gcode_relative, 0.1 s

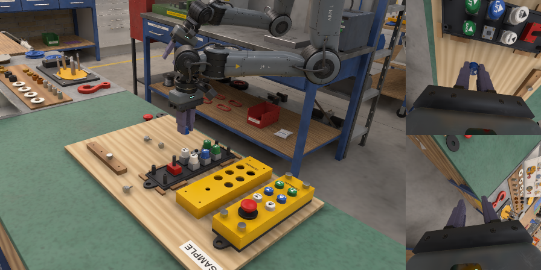R 488 -117 183, 51 15 -84, 77 35 53, 38. L 367 282 89, 0 0 -100, 66 75 0, 20. Base. Camera 239 1216 565, 7 -88 -47, -99 -10 5

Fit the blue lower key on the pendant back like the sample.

T2 G91 G1 X-12.3 Y18.3 Z1.4 A-0.3 B-0.2 C-0.4 S0.5
